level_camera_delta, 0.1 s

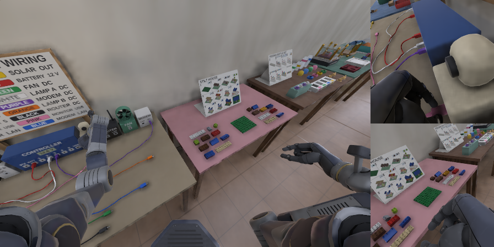R 381 412 247, -56 69 45, 63 0 78, 9, tips 15 30 124, 15 64 126, 6 44 75, -10 40 66, -22 39 59. L -567 628 442, -19 94 30, 82 -2 57, 3, tips 16 -35 124, 17 -61 125, 6 -45 63, -10 -43 56, -22 -42 51. Base. Head 0 46. Camera 673, 0 72 70, 100 0 0

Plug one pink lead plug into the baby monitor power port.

R499500501500500500499t500500500i500500500m500500500r500500500l500500499 L500501497501504500497t507484494i502519493m500500500r500500500l500500500 B500500500
